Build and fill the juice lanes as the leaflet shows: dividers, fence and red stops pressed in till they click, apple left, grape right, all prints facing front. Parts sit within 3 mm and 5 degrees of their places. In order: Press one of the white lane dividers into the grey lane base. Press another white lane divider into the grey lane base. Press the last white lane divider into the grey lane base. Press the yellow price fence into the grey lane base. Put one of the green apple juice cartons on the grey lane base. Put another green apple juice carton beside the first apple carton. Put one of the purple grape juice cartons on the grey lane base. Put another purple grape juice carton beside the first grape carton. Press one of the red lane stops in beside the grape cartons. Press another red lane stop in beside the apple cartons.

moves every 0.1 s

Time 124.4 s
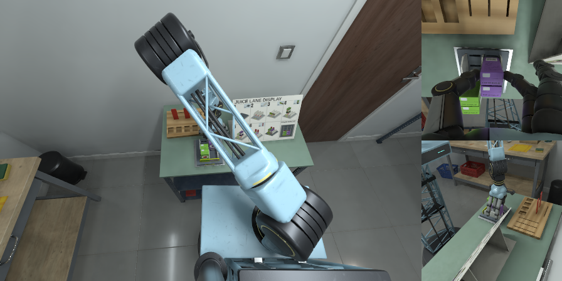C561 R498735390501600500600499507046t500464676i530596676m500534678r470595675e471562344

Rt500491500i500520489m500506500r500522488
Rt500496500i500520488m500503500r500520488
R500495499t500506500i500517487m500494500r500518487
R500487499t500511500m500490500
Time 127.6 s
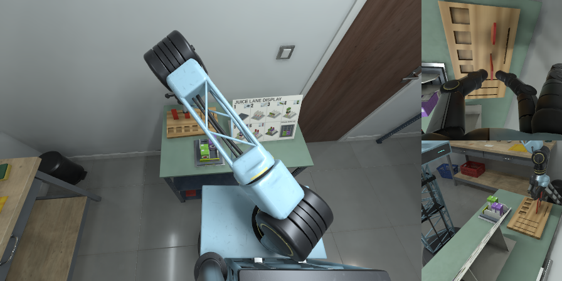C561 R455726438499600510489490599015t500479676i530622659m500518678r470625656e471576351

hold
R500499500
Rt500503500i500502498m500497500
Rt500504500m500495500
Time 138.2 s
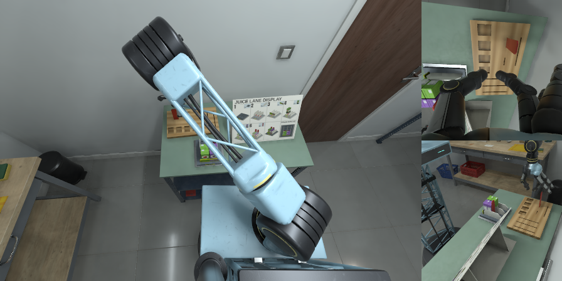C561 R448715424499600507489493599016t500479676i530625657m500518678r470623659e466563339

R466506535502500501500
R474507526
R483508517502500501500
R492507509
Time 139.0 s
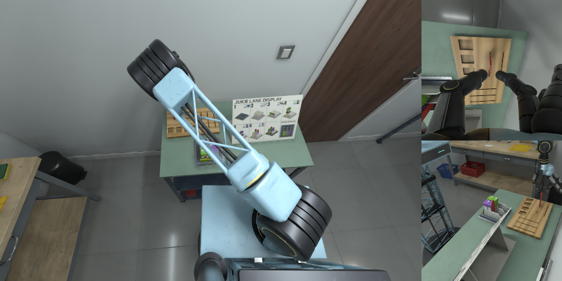C561 R436719436499600510489490599016t500479676i530625657m500518678r470623659e462576344

R500501500
R500507500
R500514500
R500516500
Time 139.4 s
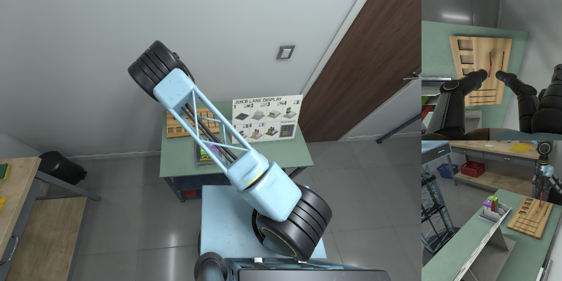C561 R436720436499600510489490599016t500479676i530625657m500518678r470623659e462578344

R500514500
R500511500
R500511499
R500508500
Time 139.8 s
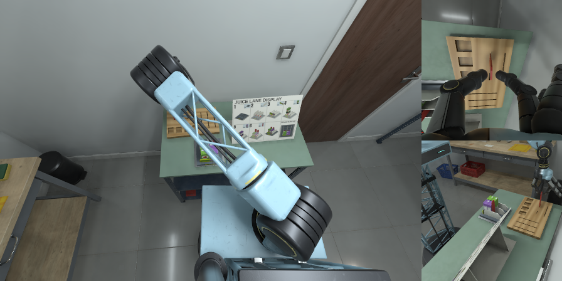C561 R435726436499600510489490599016t500479676i530625657m500518678r470623659e461582346

Re497504498
R501499500
Rt500501500m500498500r500502498
Rt500504500m500495500
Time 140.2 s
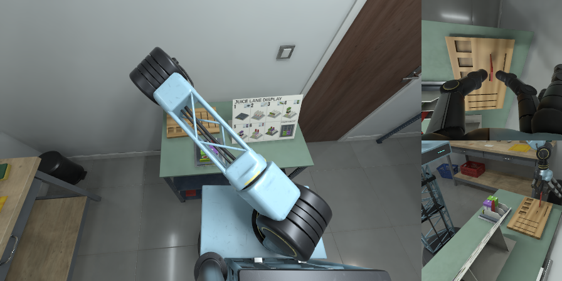C561 R435727436498600510489490599016t500479676i530625657m500518678r470623659e461582345

hold
Rt500504500m500495500
Rt500504500m500495500
Rt500504500m500495500
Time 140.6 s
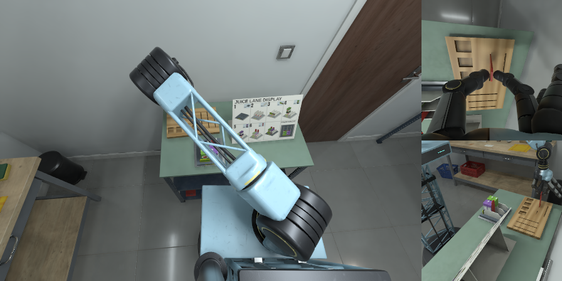C561 R435727436498600510489490599006t500483675i530625657m500513678r470622659e461582345

Rt500504500m500495500
Rt500504500m500495500
Rt500504498i500499501m500492496r500502498
Rt500515493i500494505m500476487r500499501
Rt500524486i500493506m500462475r500496504
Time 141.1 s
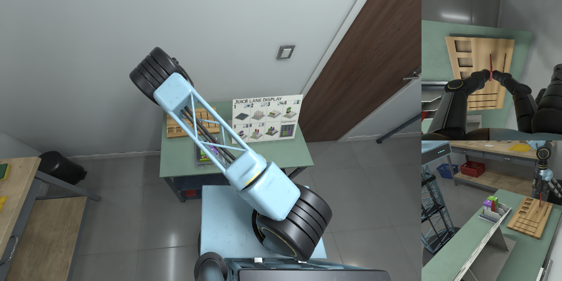C561 R435727436498600510489490599000t500486675i530623658m500508678r470621660e461582345

Rt500527485i500492506m500460473r500492506
Rt500527485i500492506m500460473r500491507
Ri500492506r500492506
Rt500526486i500492505r500492505
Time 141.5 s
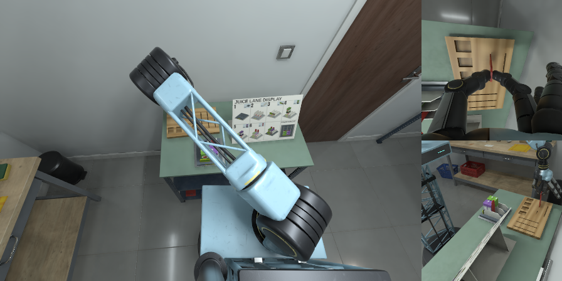C561 R435727436498600510489490599000t500488674i530614666m500508677r470613667e461582345

Ri500492505
Ri500492505r500495503
Ri500492505r500493504
R500495500i500492505r500493504
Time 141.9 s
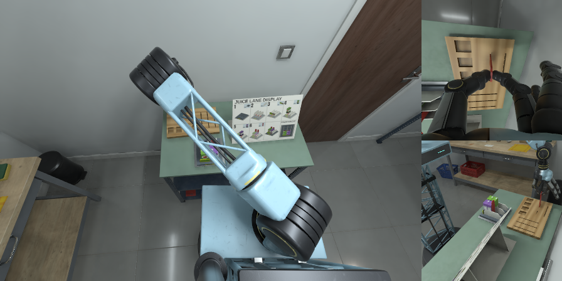C561 R435727436498600510489490599000t500488674i530604672m500508677r470605672e461582345

R500487500i500492504
R503480498
R507480493i500496502r500497501
R516481485
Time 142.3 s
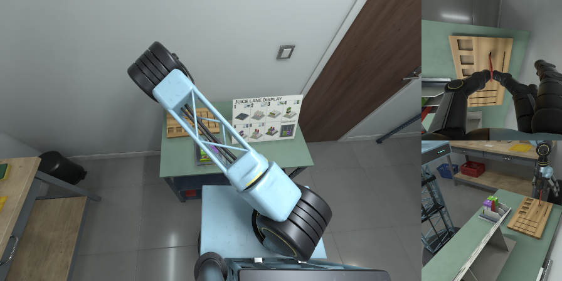C561 R437721435498599510489490599000t500488674i530597675m500508677r470599675e461577343

R526480474
R537478465i500498500r500497501
R543477459499501499500
R545479458
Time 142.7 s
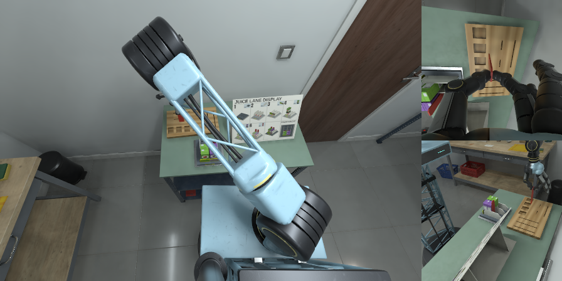C561 R450712423498599510490490599000t500488674i530594676m500508677r470596676e467559338

R545480457
R547483456498501499500e522460484
R548485455e523463486
R547492456e525468490
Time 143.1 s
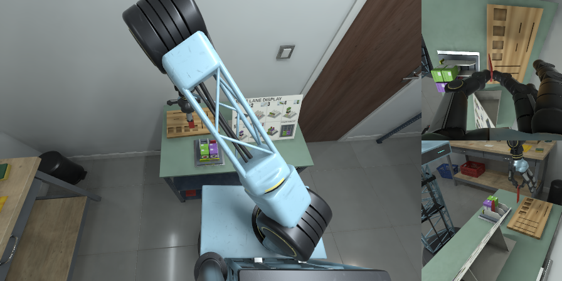C561 R468705405499600509491491599000t500488674i530594676m500508677r470595676e477542332

R544499457499502500500e526474495
R538509460e522485502
R527519466498501499500e516497511
R516528473e511508518
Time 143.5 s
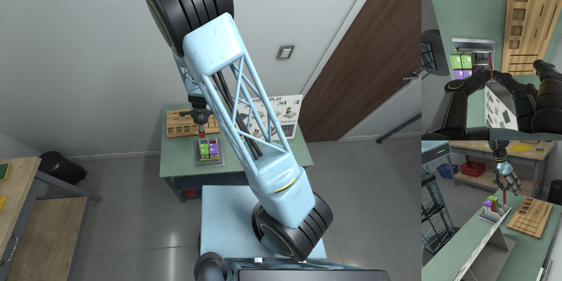C561 R483708389499600509493491599000t500488674i530594676m500508677r470595676e486535333

R508533478e506515521
R503530482e505516520
R502525484e505514518
R501516489500501501500e505509513
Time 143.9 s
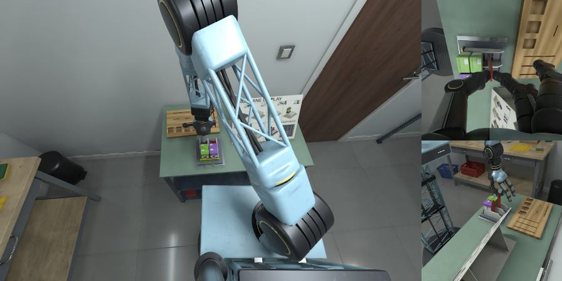C561 R486720381500600508493492599000t500488674i530594676m500508677r470595676e489540340

R500508494e503504507
Re502500502
hold
hold
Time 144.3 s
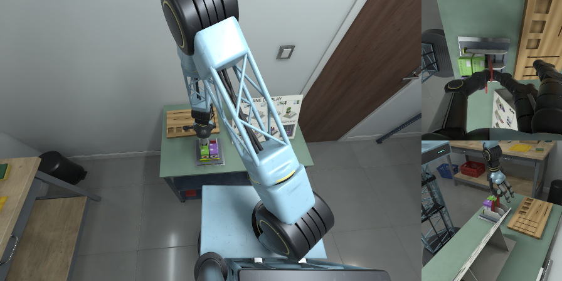C561 R486722379499600508494492599000t500488674i530594676m500508677r470595676e490542342

R501501498499499502500
R502502496499499504500
R503502496499499505500
R502502497499500505500
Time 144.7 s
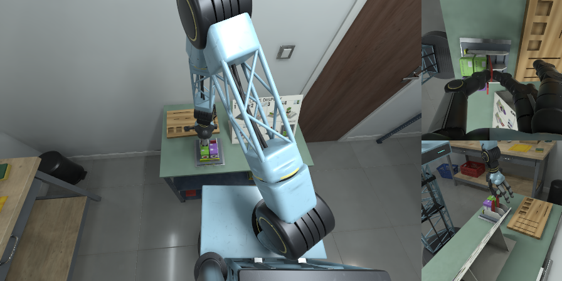C561 R486723378495600507493493599000t500488674i530594676m500508677r470595676e497541346

R501502497498500504500
R501502498499500504500
R501501499499499503500
R501500499
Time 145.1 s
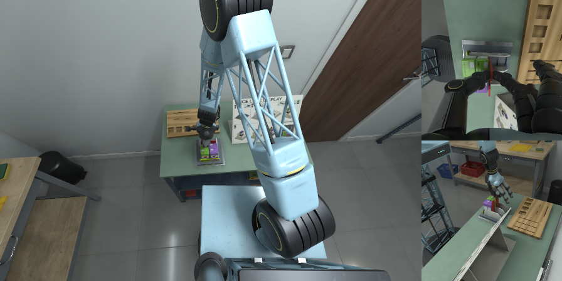C561 R486724377490599505493494600000t500488674i530594676m500508677r470595676e507542351

R499502499
R499504499500500501500
R501505500
R502506500
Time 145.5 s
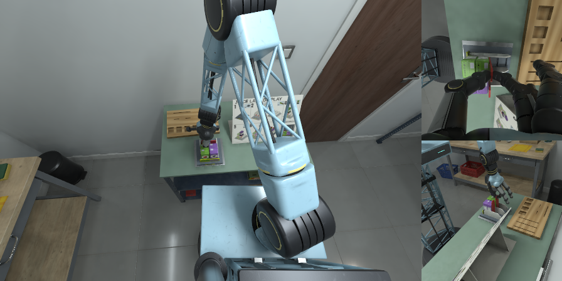C561 R486725377489599505492494600000t500488674i530594676m500508677r470595676e509543353

R500508499
R498510499
R499513499
R499515499
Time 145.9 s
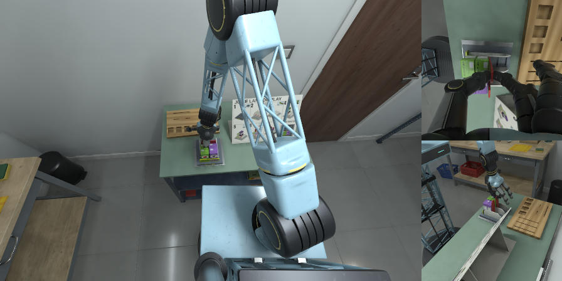C561 R486725377489599506492494599000t500489674i530594676m500508677r470595676e510543355

R498517499
R498518499
R498518498
hold
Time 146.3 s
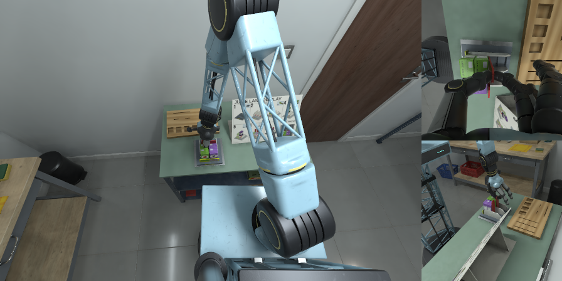C561 R486726378489599506492493599000t500491672i530594676m500510675r470595676e510544356

hold
R497512498
R497508498
R497504498
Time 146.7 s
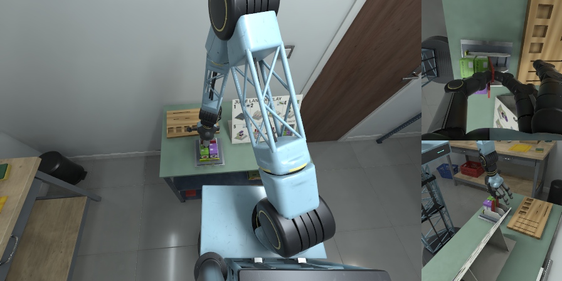C561 R486726377489599506492493599000t500491672i530594676m500510676r470595676e510544355

R498500498
R499497498
R500494499
hold
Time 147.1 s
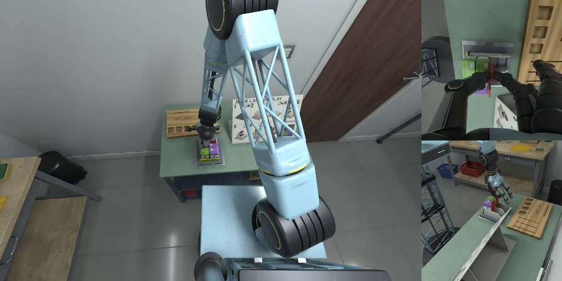C561 R486724377489599505492494600000t500489674i530594676m500509677r470595676e509542353

R500497500
hold
hold
hold
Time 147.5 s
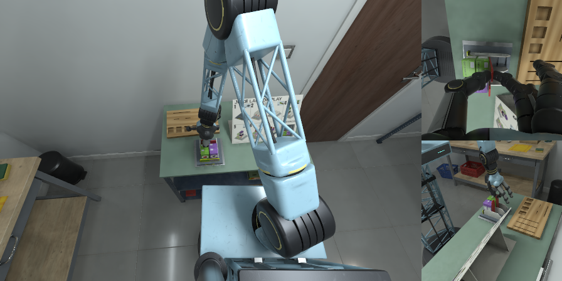C561 R486723377489599505492494600000t500489674i530594676m500509677r470595676e509542352

R500500499501501498500
R499500499501501496500
R498500498502501495500
R499500498502501496500
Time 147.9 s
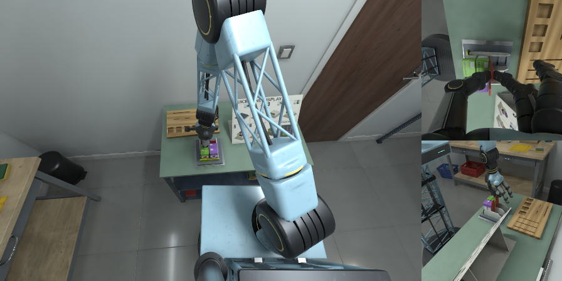C561 R486723377493600506493493600000t500489674i530594676m500509677r470595676e502541349

R500500499502500497500
R501500500501500497500
R500502500
R499505499
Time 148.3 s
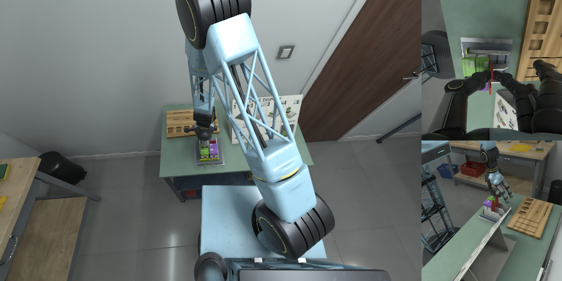C561 R486724376497600508493491599000t500489674i530594676m500509677r470595676e496542346

R501506500
R501506500
R500506500
R499507500
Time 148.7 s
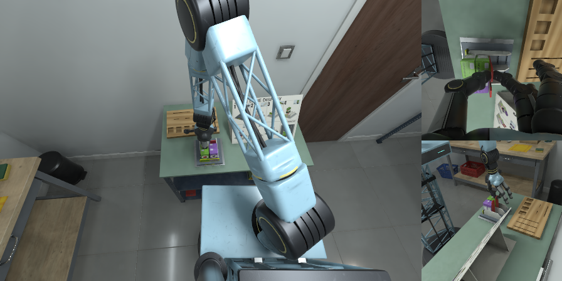C561 R486726376497600508493491599000t500489674i530594676m500509677r470595676e495544347

R500507500
R501507500
R500510499
R500511500
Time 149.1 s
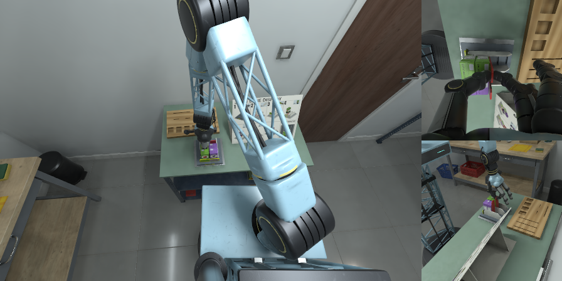C561 R486727377497600509493491599000t500489673i530594676m500509677r470595676e496545349

R500511500
hold
hold
R501507501t500512494m500477489
R501504500t500500501m500499500
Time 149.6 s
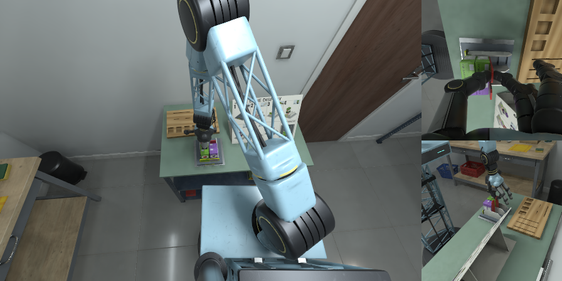C561 R486727376497600509493491599000t500489673i530594676m500509677r470595676e496545349

R501503500t500499500m500500501
Rm500501500
R501502501t500499499
R500499501t500499500i500502499m500500499r500502499
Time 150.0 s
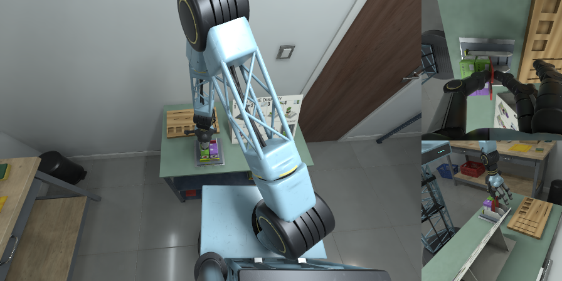C561 R486728376497600508493492599001t500487673i530594676m500512677r470595676e496545349

Rt500495500i500504498m500504499r500504498
Rt500495500
hold
Rt500497501i500511494m500503501r500512494
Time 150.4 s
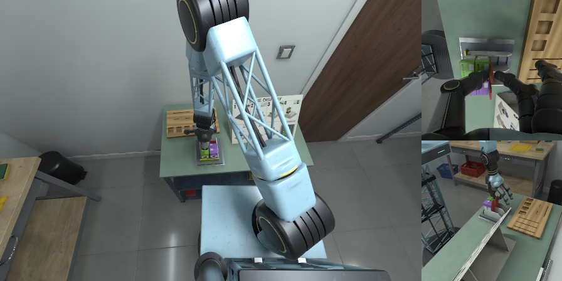C561 R486727376497600508493491599009t500482674i530598674m500515677r470599674e496545348

Ri500518490m500503501r500518489
R500496500t500494502m500507501r500519488
R500488500t500490502i500516489m500510501r500515489
R500480501t500487501i500511492m500512500r500510492
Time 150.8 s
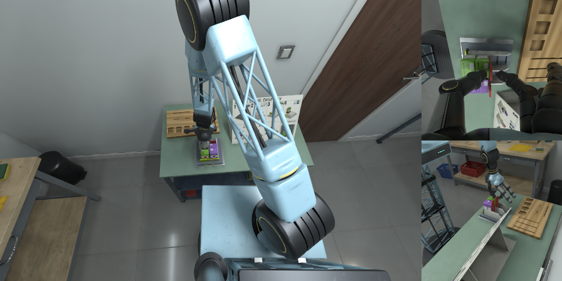C561 R486724376497600508493491599023t500476675i530618663m500523678r470620661e495543347

R500476502499500500500t500487500i500509493m500512500r500506495
R500473506497500499500t500487500m500512500
R500469510495500498500t500487500m500512500
R498469511495500498500t500487500m500512500
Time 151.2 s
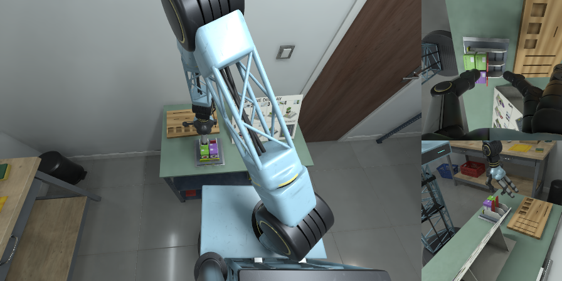C561 R486713379498600504493496600052t500462676i530624657m500537678r470624657e491536337

R499472510495500498500t500489500m500510500
R500481508496500498500
hold
R500499501
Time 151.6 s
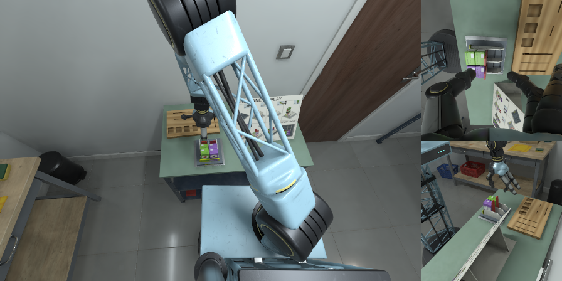C561 R486706382500600500493500600068t500453676i530624657m500545678r470624657e487533330

hold
hold
hold
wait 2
R500501500
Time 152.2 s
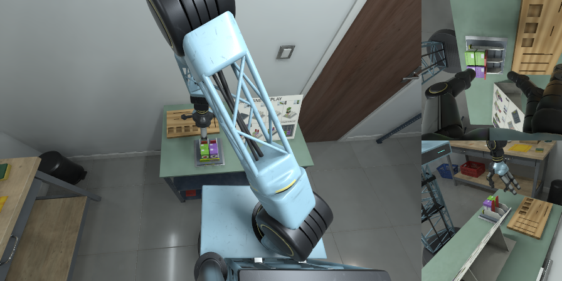C561 R485706382500600500493500600069t500453676i530624657m500545678r470624657e486533330

hold
hold
hold
hold
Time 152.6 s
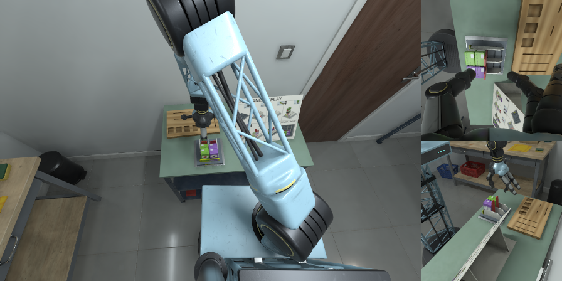C561 R485707382500600500493500600069t500453676i530624657m500545678r470624657e486533330

hold
hold
hold
hold
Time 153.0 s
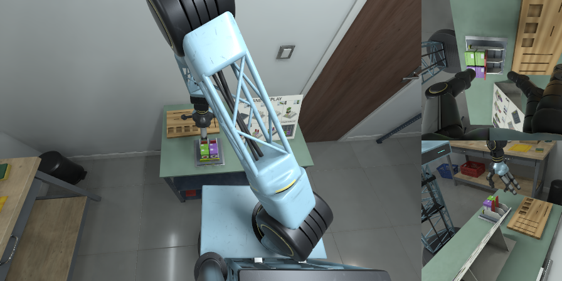C561 R485707382500600500493500600069t500453676i530624657m500545678r470624657e486533330

hold
hold
hold
hold
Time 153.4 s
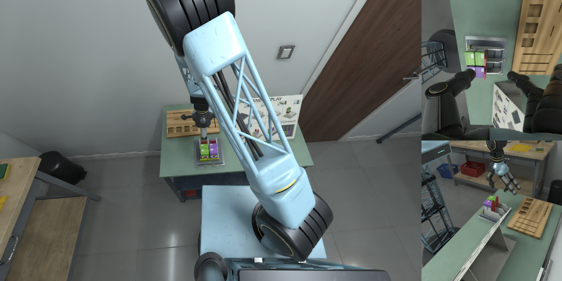C561 R485707382500600500493500600069t500453676i530624657m500545678r470624657e486533330

done
